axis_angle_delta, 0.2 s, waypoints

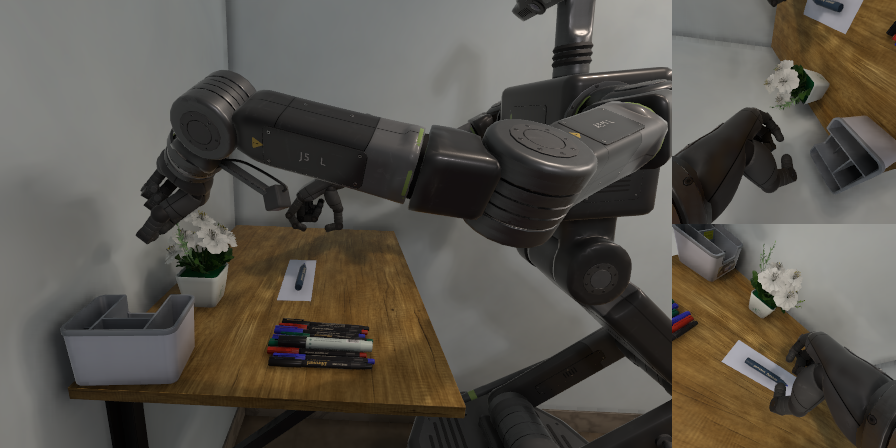R 517 51 858, 0 0 -100, 100 3 0, 22, tips 17 21 107, 17 73 107, 6 44 74, -10 41 66, -21 39 59. L 719 314 925, 66 11 -74, -10 99 7, 12, tips 17 -28 107, 17 -66 108, 7 -43 74, -10 -40 66, -21 -39 60. Camera 460 786 1087, 2 -96 -27, -100 -3 3

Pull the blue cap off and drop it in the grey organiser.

done
